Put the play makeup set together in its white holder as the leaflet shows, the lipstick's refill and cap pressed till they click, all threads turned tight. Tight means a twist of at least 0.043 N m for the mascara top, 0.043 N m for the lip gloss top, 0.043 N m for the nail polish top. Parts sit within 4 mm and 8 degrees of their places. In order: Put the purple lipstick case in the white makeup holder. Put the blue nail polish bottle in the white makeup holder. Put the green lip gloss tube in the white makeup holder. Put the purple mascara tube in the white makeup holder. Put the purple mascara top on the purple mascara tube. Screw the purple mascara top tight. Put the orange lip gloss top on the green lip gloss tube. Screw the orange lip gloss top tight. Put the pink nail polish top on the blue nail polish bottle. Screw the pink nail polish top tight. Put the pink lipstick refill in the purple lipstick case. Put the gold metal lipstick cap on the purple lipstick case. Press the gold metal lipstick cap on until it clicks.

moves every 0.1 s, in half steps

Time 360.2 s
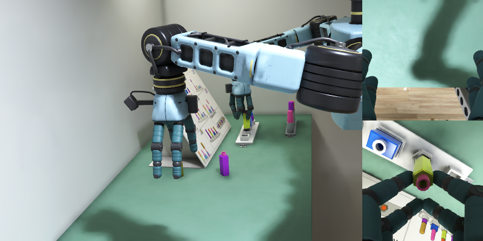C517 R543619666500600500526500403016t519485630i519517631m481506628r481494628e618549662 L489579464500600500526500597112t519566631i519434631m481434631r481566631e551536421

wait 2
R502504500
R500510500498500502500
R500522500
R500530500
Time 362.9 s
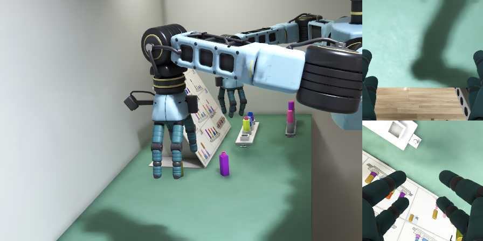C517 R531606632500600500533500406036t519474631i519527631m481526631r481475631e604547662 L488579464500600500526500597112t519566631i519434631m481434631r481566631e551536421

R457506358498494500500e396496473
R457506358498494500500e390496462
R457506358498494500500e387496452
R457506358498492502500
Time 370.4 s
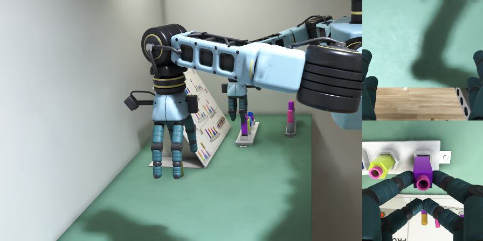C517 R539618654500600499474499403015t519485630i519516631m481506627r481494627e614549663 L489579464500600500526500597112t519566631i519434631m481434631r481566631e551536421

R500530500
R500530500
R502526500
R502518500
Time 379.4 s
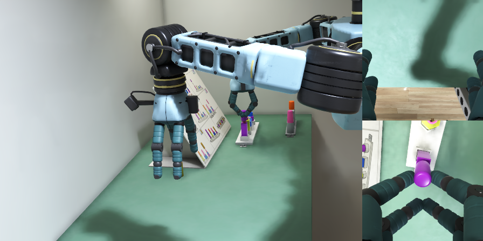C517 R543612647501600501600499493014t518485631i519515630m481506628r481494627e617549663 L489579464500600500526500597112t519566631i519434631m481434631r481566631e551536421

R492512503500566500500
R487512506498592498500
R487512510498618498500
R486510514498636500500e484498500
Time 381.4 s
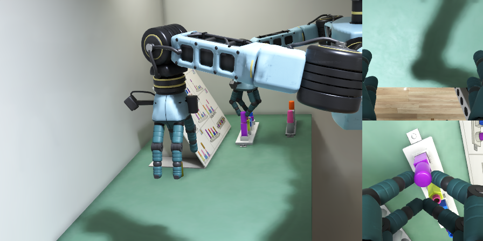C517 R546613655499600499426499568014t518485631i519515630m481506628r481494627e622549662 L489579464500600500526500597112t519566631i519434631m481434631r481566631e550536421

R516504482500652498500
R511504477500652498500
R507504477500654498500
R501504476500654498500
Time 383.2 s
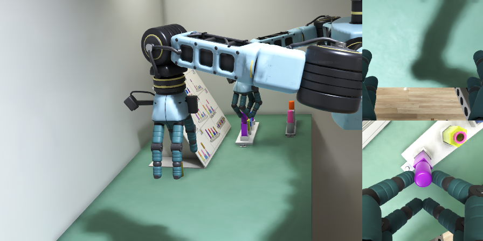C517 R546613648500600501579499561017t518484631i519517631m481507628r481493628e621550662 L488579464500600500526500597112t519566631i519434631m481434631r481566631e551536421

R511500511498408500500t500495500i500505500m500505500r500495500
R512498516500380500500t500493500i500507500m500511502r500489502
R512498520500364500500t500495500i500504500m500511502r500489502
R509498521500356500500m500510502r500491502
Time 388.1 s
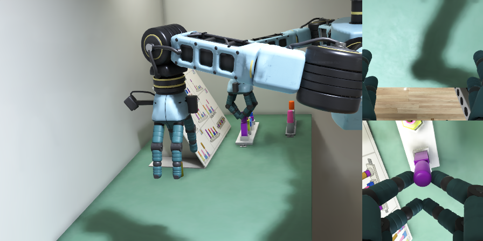C517 R541614648500600499584500446014t518485630i519515630m481506628r481494627e616552662 L488579464500600500526500597112t519566631i519434631m481434631r481566631e551536421

R486500516500642498500
R492498519500644498500
R495500522500644498500
R499500522502642500500
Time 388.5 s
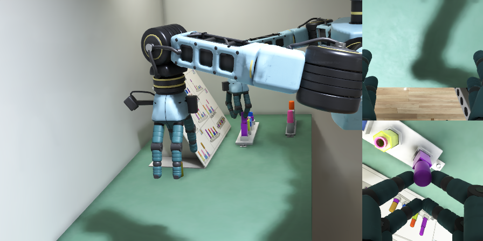C517 R539614651500600499522499402014t518485630i519515630m481505628r481493627e614551663 L488579464500600500526500597112t519566631i519434631m481434631r481566631e551536421

R503500523502642500500
R507500521500642500500
R512500520500644500500
R516500518500644500500
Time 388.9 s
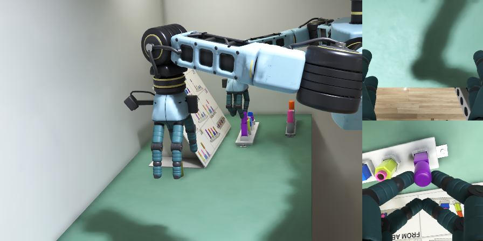C517 R539614655500600499447499415014t518485630i519515630m481505628r481493627e615551663 L489579464500600500526500597112t519566631i519434631m481434631r481566631e551536421

R518500514500644498500
R521500511500644498500
R523500507500644500500
R524500503500642500500
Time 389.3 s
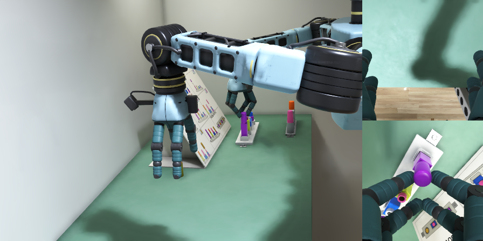C517 R542614657500600500402500478014t518485630i519515630m481505628r481493627e618551662 L489579464500600500526500597112t519566631i519434631m481434631r481566631e551536421

R524498499500642500500
R523500493500642498500
R521500491500644498500
R520500486500644500500
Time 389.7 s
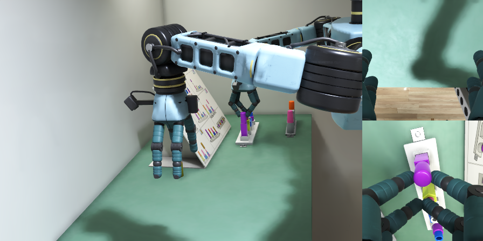C517 R545614656500600500415500553014t518485630i519515630m481505628r481493627e621550662 L489579464500600500526500597112t519566631i519434631m481434631r481566631e551536421

R518500482500644500500
R515500480500644500500
R509500477500644498500
R503500476500642498500
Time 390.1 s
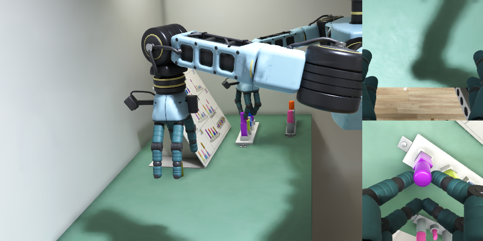C517 R548614653500600500478500597014t518485630i519515630m481505628r481493627e623550662 L489579464500600500526500597112t519566631i519434631m481434631r481566631e551536421

R501500476500642498500
R497500477500642500500
R493500479500640500500
R492500485500620500500
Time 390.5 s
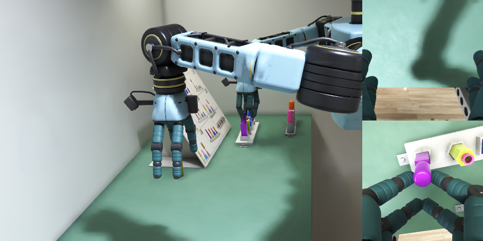C517 R547614650500600500552500585014t518485630i519515630m481505628r481493627e622550662 L489579464500600500526500597112t519566631i519434631m481434631r481566631e551536421

R491500489500594500500
R495500493500558500500
R499500496500530500500
hold
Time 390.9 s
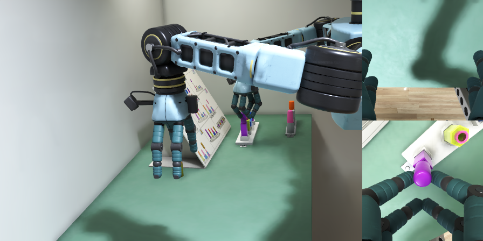C517 R546614648500600500582500557014t518485630i519515630m481505628r481493627e621551662 L489579464500600500526500597112t519566631i519434631m481434631r481566631e551536421

hold
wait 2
R500498500t500508497i500487495m500495497r500506497
R502496500500496500500t500503499i500496498m500498499r500502499
R504496502500476500500t500499500i500501500m500501500r500499500
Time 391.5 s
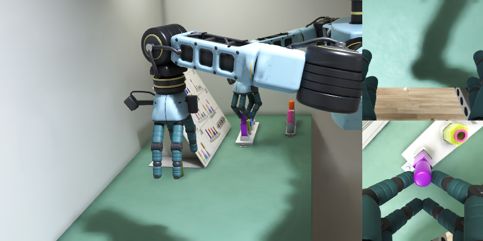C517 R546614648500600500582500557015t518485630i519516630m481506628r481493628e621551662 L488579464500600500526500597112t519566631i519434631m481434631r481566631e551536421

R507496505500450502500t500497500i500503500m500503500r500497500
R511498509500418502500t500495500i500504500m500505500r500495500
R512498514500392502500t500493500i500506500m500511502r500490502
R512498518500376500500t500496501i500504501m500512503r500489503
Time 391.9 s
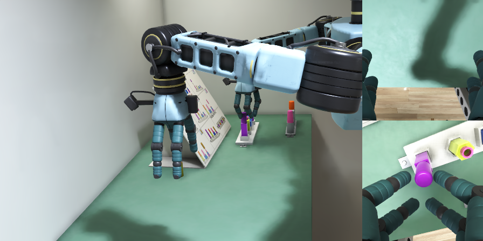C517 R547614650500600500550501587027t518478630i519521631m481513629r481486629e622550662 L489579464500600500526500597112t519566631i519434631m481434631r481566631e551536421

R510498519500370500500m500510503r500491503
R506498521500368500500i500501500m500507501r500494501
R502498520500366500500m500504501r500496501
R496498520500366502500
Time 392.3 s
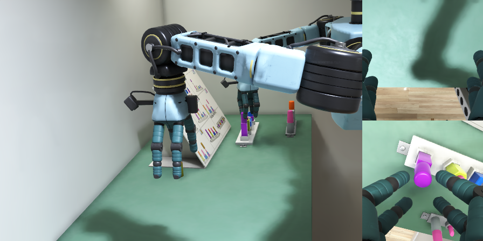C517 R548613653500600500480500598029t518478631i519523631m481522631r481479631e623550662 L489579464500600500526500597112t519566631i519434631m481434631r481566631e551536421

R494498519500366502500
R490500517500366502500
R488500515500370500500
R487500510500386500500
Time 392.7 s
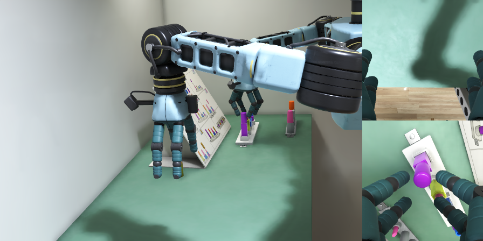C517 R546613656500600499425500567029t518478631i519523631m481522631r481478631e622550662 L489579464500600500526500597112t519566631i519434631m481434631r481566631e551536421

R489498509500410500500
R494498503500442500500
hold
hold
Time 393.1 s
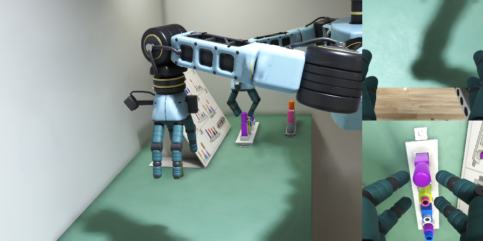C517 R545613657500600499405501532029t518478631i519523631m481522631r481478631e621551662 L488579464500600500526500597112t519566631i519434631m481434631r481566631e551536421

hold
hold
hold
R502500500t500511500i500489500m500489500r500511500
R504500502502500502500
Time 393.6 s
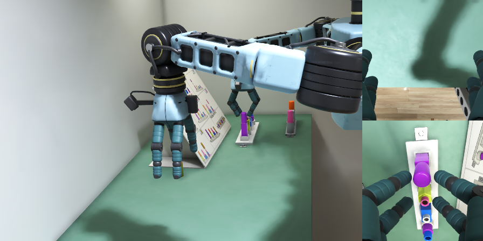C517 R545613657500600499405500531019t518483631i519518631m481518631r481482631e621551662 L489579464500600500526500597112t519566631i519434631m481434631r481566631e551536421

Rt500502499i500497499m500496499r500504499
Rt500504498i500492497m500492497r500507497
Rt500509496i500485494m500487494r500512494
R502500500t500512495i500483493m500485493r500515493
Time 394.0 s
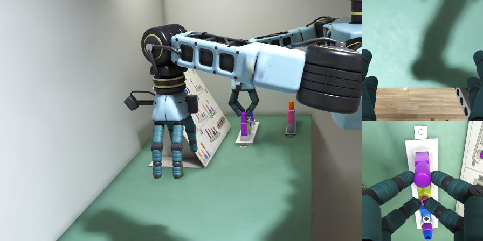C517 R545614657499600500405499531015t518485631i519516630m481507628r481493628e621551662 L489579464500600500526500597112t519566631i519434631m481434631r481566631e551536421

Rt500512495i500483493m500488494r500512495
R502502500500502500500m500492496
R504502499500516500500t500511496r500508497
R508502497500534500500
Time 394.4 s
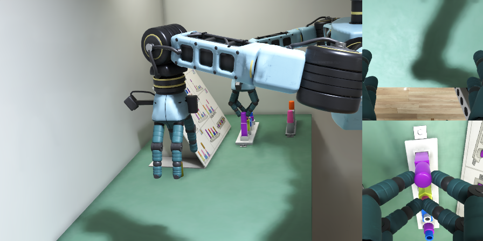C517 R545614657499600500406499535014t518485630i519516630m481506627r481494628e621551662 L489579464500600500526500597112t519566631i519434631m481434631r481566631e551536421

R511502493500564500500
R515502492500592500500
R516502488500618500500
R516500484500634500500
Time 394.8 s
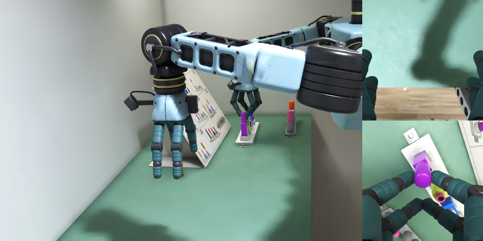C517 R547614655499600500434499576014t518485630i519516630m481506627r481494628e623550662 L489579464500600500526500597112t519566631i519434631m481434631r481566631e551536421

R513500479500644500500
R509502477500646500500
R507502479498632500500
R504500482498614500500
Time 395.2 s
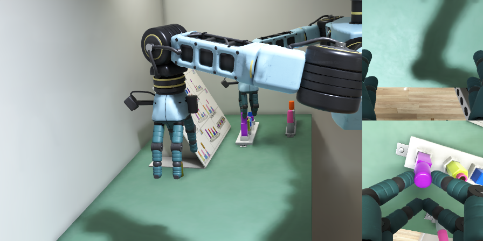C517 R548614652500600500505500600014t518485630i519516630m481506627r481494628e624550662 L489579464500600500526500597112t519566631i519434631m481434631r481566631e551536421

R502500486500588500500
R499500490500566500500
R499502494500540500500
hold
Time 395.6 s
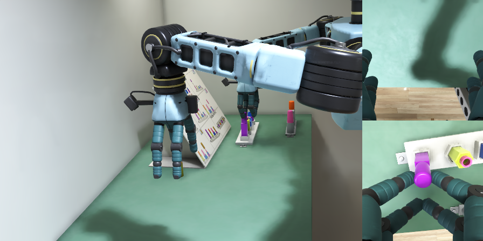C517 R548614651500600500539500592014t518485630i519516630m481506627r481494628e623550662 L489579464500600500526500597112t519566631i519434631m481434631r481566631e551536421

hold
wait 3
R502500500t500506498i500491497m500496498r500504498
R502496500t501500500i500500501m500499500r500499500
R504486500500498500500t500498500i500502500m500502500r500498500
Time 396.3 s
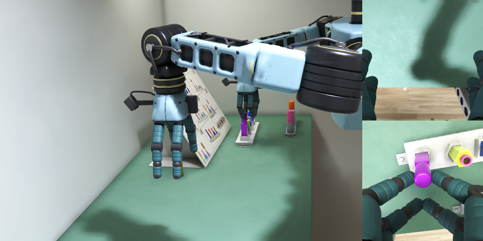C517 R548614650500600500541500591015t518485630i519516631m481506628r481493628e623550662 L489579464500600500526500597112t519566631i519434631m481434631r481566631e551536421

R506474503500494500500t500496500i500504500m500504500r500496500
R515450512500482500500t500492500i500508499m500512501r500489501
R527432525500468500500t500492500i500508500m500513502r500487502
R552434551500454500500t500495500i500504500m500512502r500488502
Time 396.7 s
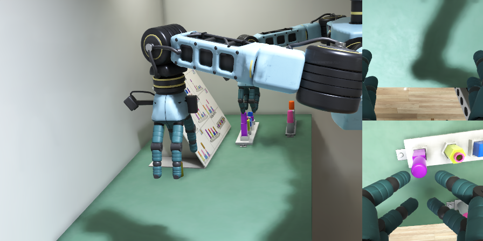C517 R549608652499600500534500594030t518477631i519523631m481516629r481484629e626548662 L488579464500600500526500597112t519566631i519434631m481434631r481566631e551536421

R578452574500446500500m500508502r500492502
R597474593500440500500
R607492600500438500500m500503501r500497501
R608502602500436500500
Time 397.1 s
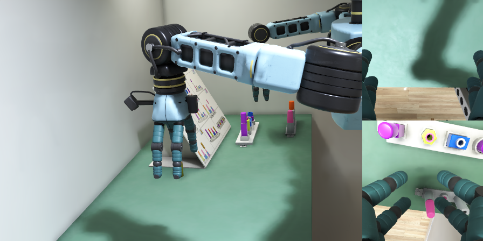C517 R560602663499600500507500600033t518475631i519524631m481523631r481477631e639539658 L489579464500600500526500597112t519566631i519434631m481434631r481566631e551536421

R608506604500436498500e567466464
R608508604500436498500e556476467
R608508604500436498500m500501500
R606510604502436500500
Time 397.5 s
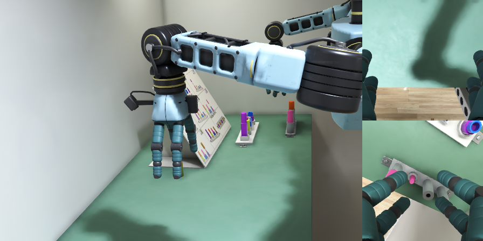C517 R579603681499600499469500595033t518475631i519524631m481524631r481476631e649534652 L489579464500600500526500597112t519566631i519434631m481434631r481566631e550536421

R604514601502436500500
R595532594502436500500
R583552583502438498500
R555566557502452498500
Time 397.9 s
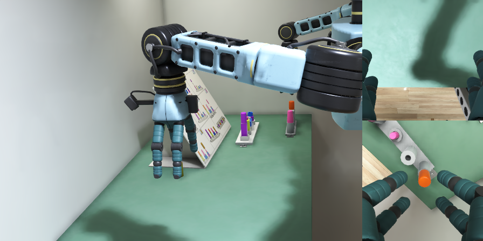C517 R595608697499600499438500579033t518475631i519524631m481524631r481476631e652534649 L489578464500600500526500597112t519566631i519434631m481434631r481566631e550536421

R531568530
R513556512
R506540501
R502522498502498500500
